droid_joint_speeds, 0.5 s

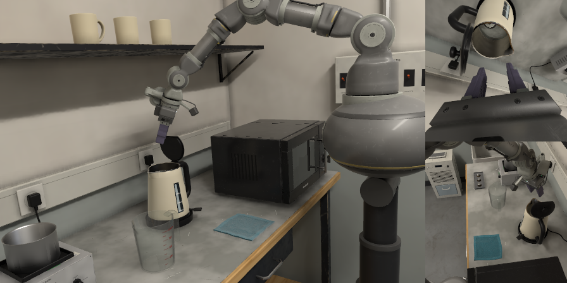R joints -12 64 15 72 -36 25 12, 680 236 327, 38 9 -92, -55 82 -14, 44. Torso joints 525. Camera -202 1147 557, 57 -79 -20, -82 -57 -8

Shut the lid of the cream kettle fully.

[0.57, -0.15, 0.35, 0.59, 0.37, -0.69, 0.24, 0.54, 0.000]
